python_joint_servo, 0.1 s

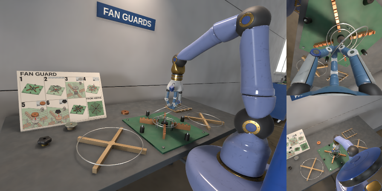R joints -13 8 -15 115 2 58 -3, 432 -7 149, -1 0 -100, 100 0 -1, 0, tips 0 -6 146, 6 4 146, -6 4 146. Torso joints 513. Base. Camera -86 601 395, 77 -59 -25, -58 -81 10
arm.servo_j([-0.220, 0.139, -0.256, 2.001, 0.037, 1.015, -0.054])
arm.gripper.move(0.000)
arm.move_thumb(0.000, -0.006, 0.146)
arm.move_index(0.006, 0.004, 0.146)
arm.move_middle(-0.006, 0.004, 0.146)
torso.move(0.513)
base.move(0.000, 0.000, 0.000)

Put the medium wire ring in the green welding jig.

arm.servo_j([-0.222, 0.117, -0.253, 2.131, 0.033, 0.913, -0.050])
arm.move_thumb(0.000, 0.005, 0.140)
arm.move_index(-0.007, -0.004, 0.138)
arm.move_middle(0.008, -0.005, 0.137)
